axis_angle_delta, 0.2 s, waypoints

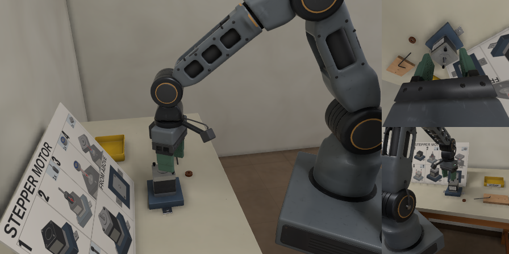R 454 168 129, -1 0 -100, -10 99 0, 56. Base. Camera 138 733 560, 37 -80 -47, -91 -42 -1

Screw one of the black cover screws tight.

position: -0.3 0.0 0.0; rotation: 0.00 0.00 1.00 4.9; gripper: 2.0
base: 0.0 0.0 0.0
